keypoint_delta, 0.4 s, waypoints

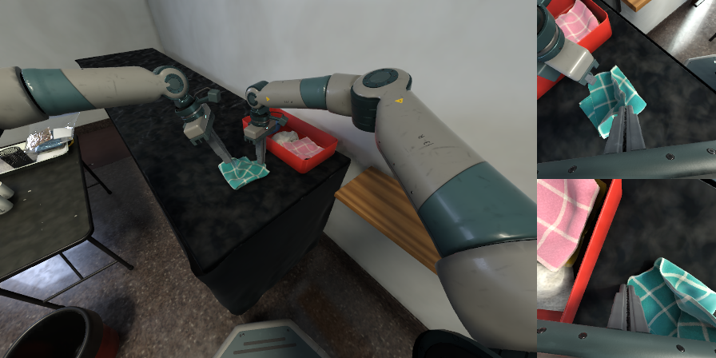R -29 509 597, -1 100 -2, -56 -3 -83, 2. L -135 411 491, 38 92 3, 7 0 -100, 2. Base. Head -6 46. Camera 523, 0 72 69, 100 0 0

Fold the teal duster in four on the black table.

R500481501502500487502500498 L495493484501501513501500504 B500500500
